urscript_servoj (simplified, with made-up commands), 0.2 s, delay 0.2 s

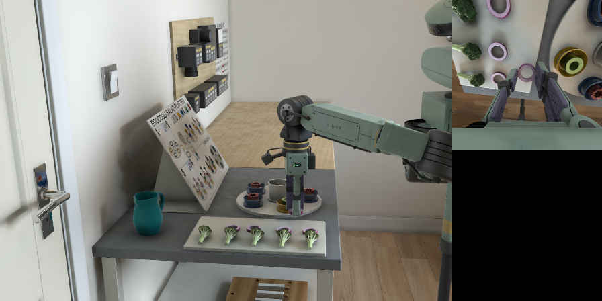R joints -84 107 71 121 66 97 -44, 584 124 57, 0 0 -100, 4 -100 0, 34. Torso joints 534. Base. Camera 647 1368 545, 9 -96 -26, -100 -8 -3
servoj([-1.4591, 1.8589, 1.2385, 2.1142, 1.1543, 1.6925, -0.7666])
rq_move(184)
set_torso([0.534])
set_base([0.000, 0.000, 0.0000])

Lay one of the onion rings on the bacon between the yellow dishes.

servoj([-1.3451, 1.9741, 1.1339, 2.1827, 0.9949, 1.6674, -0.9918])
rq_move(191)
